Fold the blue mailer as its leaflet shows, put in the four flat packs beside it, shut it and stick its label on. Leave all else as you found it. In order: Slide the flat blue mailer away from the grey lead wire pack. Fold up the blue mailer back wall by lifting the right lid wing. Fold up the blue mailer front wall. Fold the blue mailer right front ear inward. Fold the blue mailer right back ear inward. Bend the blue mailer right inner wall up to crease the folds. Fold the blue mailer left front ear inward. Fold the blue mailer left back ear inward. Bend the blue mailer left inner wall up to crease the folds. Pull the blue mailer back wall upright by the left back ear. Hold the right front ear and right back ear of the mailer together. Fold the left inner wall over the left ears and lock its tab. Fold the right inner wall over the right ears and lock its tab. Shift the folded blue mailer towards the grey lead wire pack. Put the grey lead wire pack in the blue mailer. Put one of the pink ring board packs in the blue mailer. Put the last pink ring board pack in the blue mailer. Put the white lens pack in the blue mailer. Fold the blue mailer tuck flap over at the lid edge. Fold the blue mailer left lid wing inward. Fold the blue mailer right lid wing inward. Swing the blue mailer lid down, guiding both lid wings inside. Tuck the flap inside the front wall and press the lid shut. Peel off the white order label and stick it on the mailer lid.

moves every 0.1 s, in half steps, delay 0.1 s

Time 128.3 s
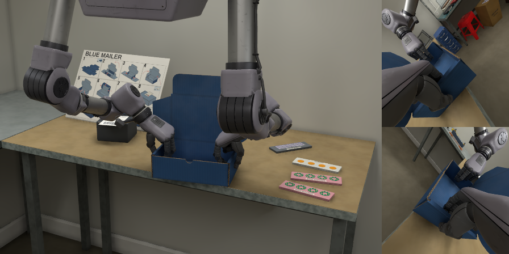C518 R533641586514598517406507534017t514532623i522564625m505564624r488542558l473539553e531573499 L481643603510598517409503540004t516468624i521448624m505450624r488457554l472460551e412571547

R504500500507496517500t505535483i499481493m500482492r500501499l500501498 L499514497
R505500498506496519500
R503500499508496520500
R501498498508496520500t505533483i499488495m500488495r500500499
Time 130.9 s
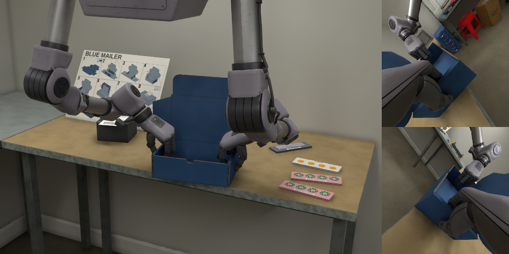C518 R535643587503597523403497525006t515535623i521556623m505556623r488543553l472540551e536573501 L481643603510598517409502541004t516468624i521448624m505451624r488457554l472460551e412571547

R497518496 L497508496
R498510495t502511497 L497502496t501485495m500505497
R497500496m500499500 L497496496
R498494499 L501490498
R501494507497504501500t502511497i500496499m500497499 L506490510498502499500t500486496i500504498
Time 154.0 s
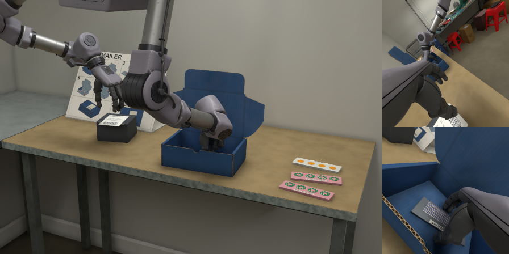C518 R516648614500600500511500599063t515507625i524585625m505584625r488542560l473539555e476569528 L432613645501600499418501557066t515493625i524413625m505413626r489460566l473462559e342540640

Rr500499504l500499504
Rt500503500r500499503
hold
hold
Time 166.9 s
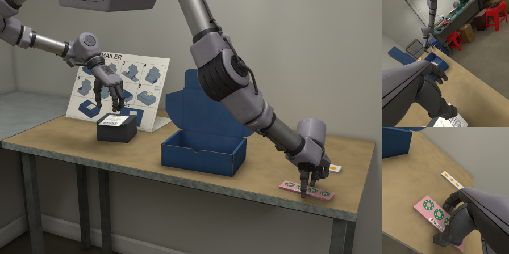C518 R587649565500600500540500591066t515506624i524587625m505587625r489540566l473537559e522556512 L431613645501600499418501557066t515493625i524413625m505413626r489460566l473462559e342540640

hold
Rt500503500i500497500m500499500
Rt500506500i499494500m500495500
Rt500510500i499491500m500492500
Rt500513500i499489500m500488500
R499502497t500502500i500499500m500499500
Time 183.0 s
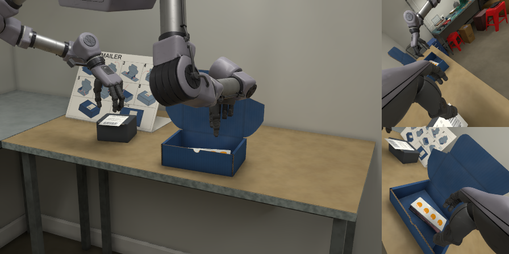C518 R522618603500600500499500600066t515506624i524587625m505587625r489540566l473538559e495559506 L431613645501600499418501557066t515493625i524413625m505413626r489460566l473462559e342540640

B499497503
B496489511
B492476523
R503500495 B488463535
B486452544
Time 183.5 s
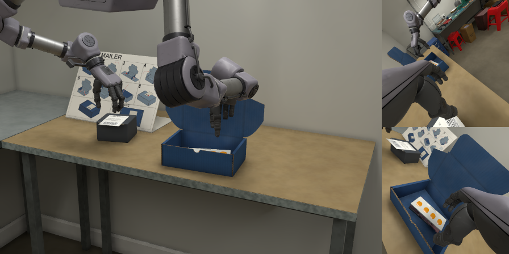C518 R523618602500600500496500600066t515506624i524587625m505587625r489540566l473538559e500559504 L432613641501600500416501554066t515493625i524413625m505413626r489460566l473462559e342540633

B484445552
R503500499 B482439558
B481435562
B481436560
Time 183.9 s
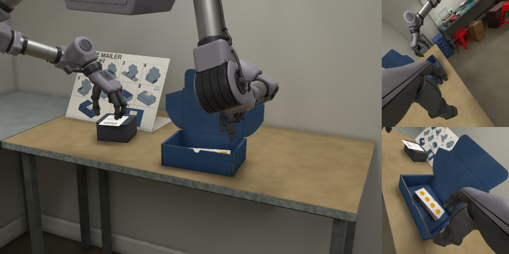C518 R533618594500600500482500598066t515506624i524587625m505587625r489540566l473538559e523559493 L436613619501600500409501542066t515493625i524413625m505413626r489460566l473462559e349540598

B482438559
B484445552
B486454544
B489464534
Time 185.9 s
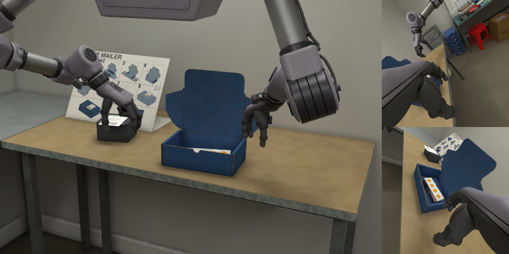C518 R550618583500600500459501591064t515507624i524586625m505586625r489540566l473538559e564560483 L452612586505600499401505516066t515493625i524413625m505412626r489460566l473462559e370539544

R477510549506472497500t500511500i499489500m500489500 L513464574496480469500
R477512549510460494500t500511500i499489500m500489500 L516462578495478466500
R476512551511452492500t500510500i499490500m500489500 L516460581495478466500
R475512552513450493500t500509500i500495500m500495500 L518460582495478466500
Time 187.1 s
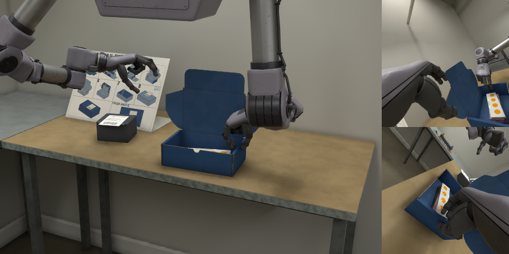C518 R540635608504598521406497533019t515531623i522564624m505565624r489540565l473538558e548575517 L466587634568573507431567472066t515493625i524413625m505412626r489460566l473462559e379554558

Rm500503501 L569496570497484476500
Rt500497501 L562500555498490486500
R498500499t500500501i500499500m500499500 L544500541
R497508501t500505500i500495500m500496500 L522500523
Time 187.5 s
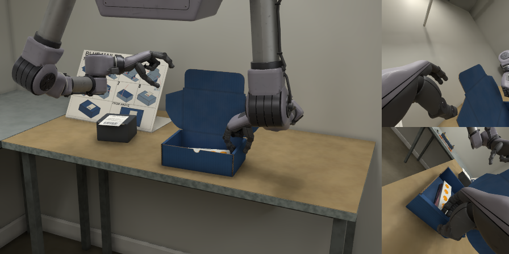C518 R541636608504598521406497533027t515526624i522567625m505568625r489540566l473538560e548575518 L480586648578562513445576464066t515493625i524413625m505412626r489460566l473462559e400568562

R498514499
R500518500t500506500i500495500m500496500
R500518500t500504500i500495500m500496500
R500512500t500504500i500495500m500496500
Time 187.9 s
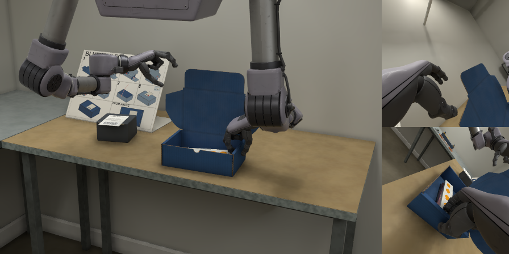C518 R541639608504598521406497533017t515531624i522562625m505563625r489540566l473538560e548575518 L482586650577562513445576464066t515493625i524413625m505412626r489460566l473462559e403569565

R500506500t500499500i500495500m500496500
R500508500i500495500m500496500
R500512500i500495500m500495500
R500516500i499495500m500495500
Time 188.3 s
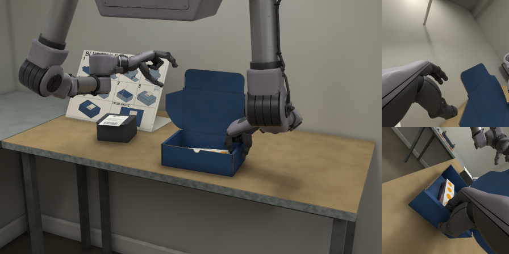C518 R541641608504598521406497534011t515531625i521556626m505558625r489540566l473538560e548575519 L482586650577562513445576464066t515493625i524413625m505412626r489460566l473462559e403569565

R500518500i500495500m500496501
Ri500499500m500496501
R502512496t501507498i500497498m500499499r500500502
Rt502518495i499493497m500495496r500500501l500500498
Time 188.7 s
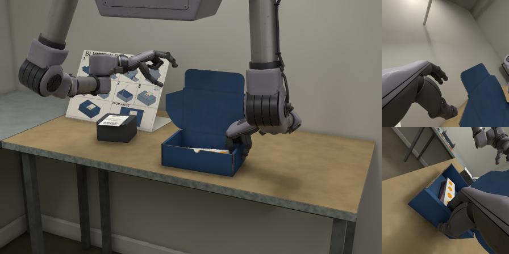C518 R541642608504598522406496533008t515529625i521553626m505553626r489540563l473538560e547575519 L481586650577562513445576464066t515493625i524413625m505412626r489460566l473462559e403569564

Rt503526491i499488495m500492494r500500498
Rt503527490i499488495m500491495r500501498l500500497 L503500499
Rt503527490i499488495r500501498 L514502494
Rr500501498l500500498 L529506488
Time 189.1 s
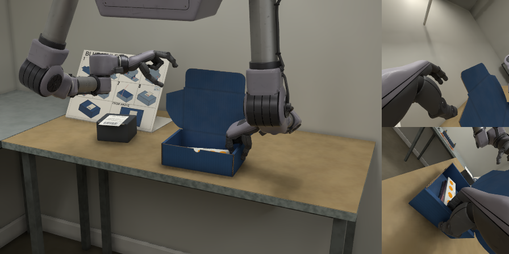C518 R541643608505598521406497533004t515532624i521551625m505552624r488542561l473538557e547575519 L482586650577562513445576464066t515493625i524413625m505412626r489460566l473462559e403569564

Rr500501498l500500498 L543508482503500499500
Ri499487494r500501498l500500498 L551508479
L557510478503500499500
Ri499486494r500500498l500501498 L557510478503500499500
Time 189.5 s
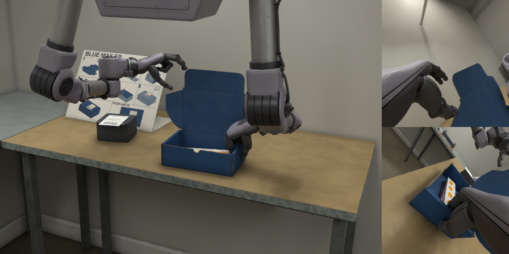C518 R541643608504598521406497534004t514533624i521552625m505552624r488543558l473538555e547575519 L491588646577562514445576465066t515493625i524413625m505412626r489460566l473462559e411572561

L551508479503500499500
L541508483506500497500
Rr500500499l500501498 L519510481533500488500
L502514479559500479500
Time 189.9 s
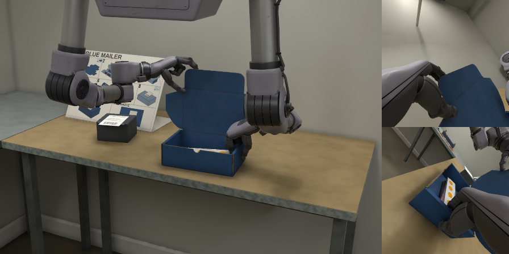C518 R541643608504598521406497534004t514533624i521552625m505552624r488543557l473539553e547575519 L501589643579559517447579469066t515493625i524413625m505412626r489460566l473462559e422574557

L492512480561500478500
L492510485550498483500
L494514486544500485500
L497520485544500485500i500503501
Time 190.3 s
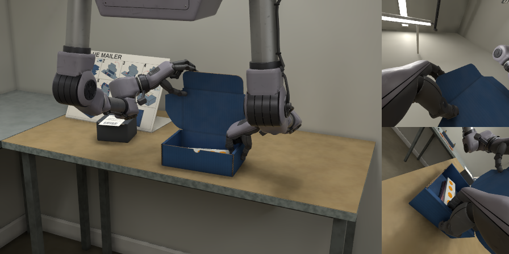C518 R541643608504598521406497534004t514533624i521552625m505552624r488543556l472539552e547575519 L500590639585537537459591502067t518493625i524410625m505412626r489460566l473462559e428574553

L496524487547500484500t496501500i500504501
L495528488541502486500i499506501
L497532489535502489500t496504500i499508501
L497534492526500493500i499509501
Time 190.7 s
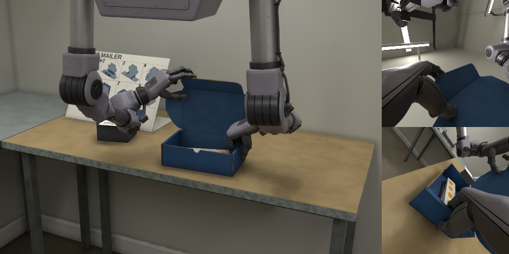C518 R541643608504598521406497534004t514533624i521552625m505552624r488543556l472539552e547575519 L499594637588515544470591529067t515492625i525408625m505412626r489460566l473462559e431575556

Rm500492497l500501499 L498536490515500497500i499510501
L497536492t501496500i500504501m500502500
L498534495t502486499i500506500m500507499r500499498l500500498
L497532496t503476498i499510500m500511498r500500497
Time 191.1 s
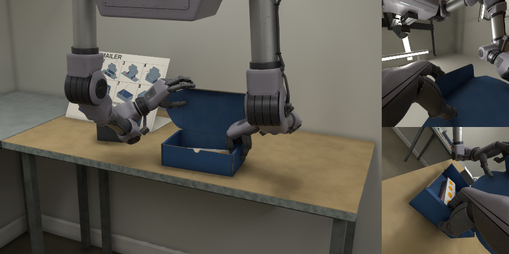C518 R541643608504598521406497534004t514533624i521552625m505552625r488543556l472540551e547575519 L499600635588508546472588538066t514493625i524410626m505413626r489460566l473462559e434576560

L498532499t501503500i500503500m500498500r500500501l500500501
L499530502i500503500
L500528504m500492501r500500502
L502524505t500507500i500505500
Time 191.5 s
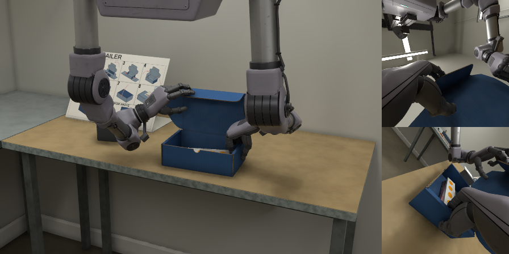C518 R541643608504598521406497534004t514533624i521552625m505552625r488543556l472540551e547575519 L499606635589508546472588538064t515490625i525409625m505414625r489460566l473462559e435576564

L502516505i499507500m500499500
L497508501
L485498490i499508500m500501500
L470492480
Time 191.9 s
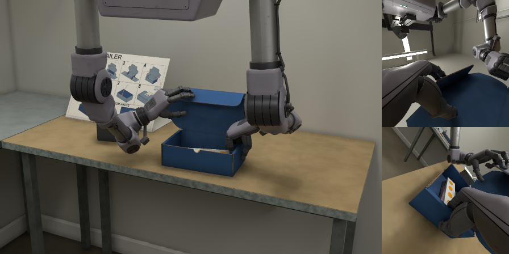C518 R541643608504598521406497534004t514533624i521552625m505552625r488543556l472540551e547575519 L499608635589508546472588538069t515494625i524410625m505411625r489460566l473462560e436576566

L450488474i499508500m500501500
L435488477i499507500
L427494489
L422498498
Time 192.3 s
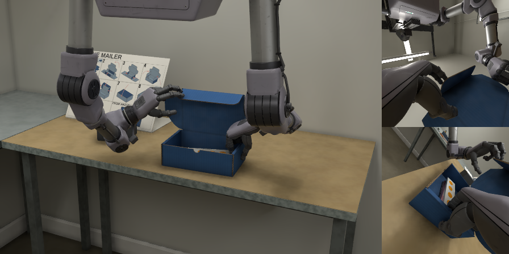C518 R541643608504598521406496534004t514533624i521552625m505552625r488543556l472540551e547575519 L489605630588509546472588538066t515494625i524414625m505412625r489460566l473462560e429575560

L426500504
L430498504t500501500i500496501m500499500
L440490507493498505500t500505500i501490501m500495500
L450482510483496511500t500507500i501489500m500494500
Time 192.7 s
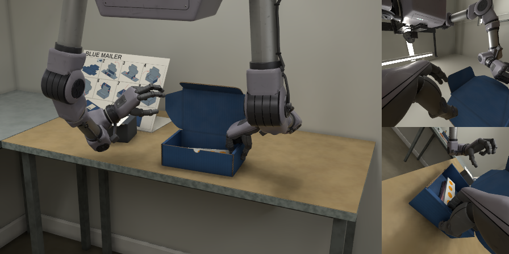C518 R541643608504598521406496534004t514533624i521552625m505552625r488543556l472540551e547575519 L474605631588510546471588537066t515494625i524415626m505412625r489460566l473462560e419574560

L453474516472492519500m500495500
L454470523462488525500
L466468543456484529500
Rt505526490i499485494m500493497 L488472562456486529500
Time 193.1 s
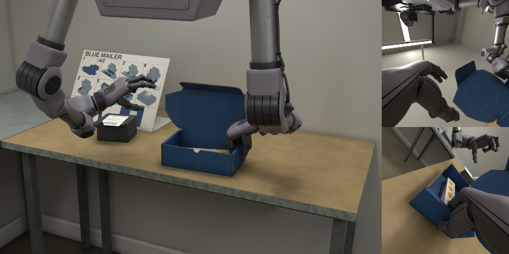C518 R541643608504598521406496534004t514533624i521552625m505552625r488543556l472540551e547575519 L464601635583532546456589516080t515501625i525406625m505406625r489460566l473462560e405569554

L513480579456486529500
L530490581456486529500
L543496581455484530500
L550500578455484530500
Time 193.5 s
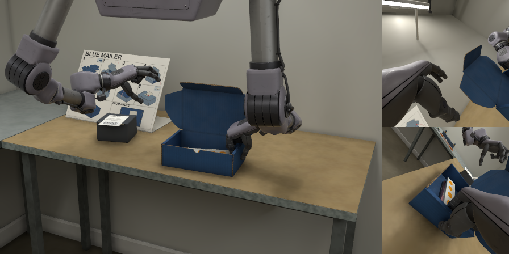C518 R541642608504598521406497534004t515533624i521552626m505552625r488543556l472540551e547575519 L467599650569562538439578484080t515501625i525406625m505406625r489460566l473462560e397566557

L556508565461486527500
L563516553466488523500
L564522533479492514500
L563522517
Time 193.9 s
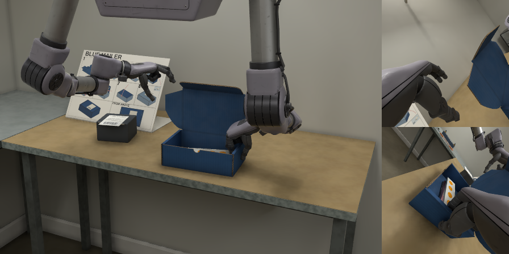C518 R541642608504598521406497534004t515533624i521552626m505552625r488543556l472540551e547575519 L478602662553581524429558460080t515501625i525406625m505406625r489460566l473462560e403569569

L551520502
L542516502
L524510501
hold
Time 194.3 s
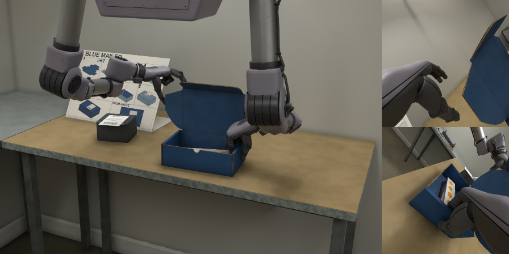C518 R541642608504598521406497534004t515533624i521552626m505552625r488543556l472540551e547575519 L488606663552582523429557459080t515501625i525406625m505406625r489460566l473462560e414573572

Ri499484493
hold
L499500497
L506500480497500501500
L510502464497502501500
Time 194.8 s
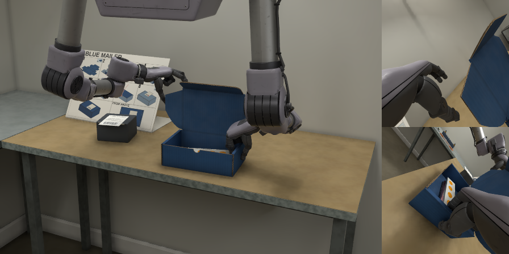C518 R541642608504598521406497534004t515533624i521552626m505552625r488543556l472540551e547575519 L489606663552582523429557459080t515501625i525406625m505406625r489460566l473462560e415573572

L504502457
L494502461
L492502460
L494504459
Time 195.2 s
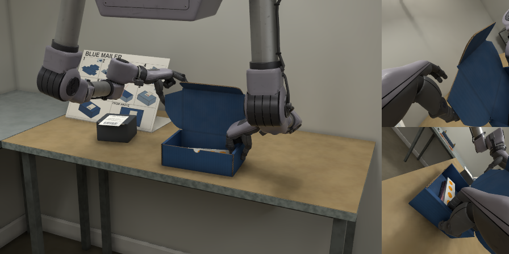C518 R541642608504598521406496534004t515533624i521552626m505552625r488543556l472540551e547575519 L489606655552583522428556459080t515501625i525406625m505406625r489460566l473462560e414573566

L500506457
L507508456
Rm500494497 L517506459t503498500
L524504463
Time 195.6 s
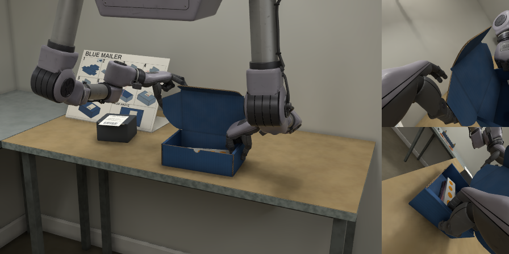C518 R541642608504598521406497534004t515533624i521551626m505552625r488543556l472540551e547575519 L489607646552583522428556459082t512503624i525406625m505406625r489460566l473462560e413572558

L524502467t504497500
L521500473
L521500477t504498500
L524500481
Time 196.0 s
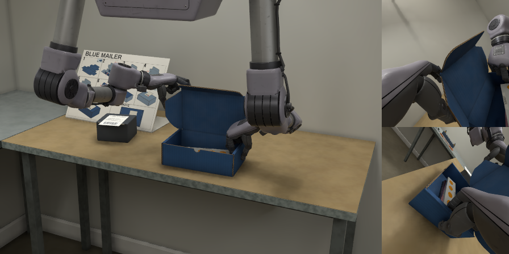C518 R541642608504598521406497534004t515533624i521551626m505552625r488543556l472540551e547575519 L494607640552583522428556459081t514502624i525406625m505406625r489460566l473462560e417572552

L523500487
Ri499484492m500495498 L516500490t503498501
L495498504t503498501
L474500516
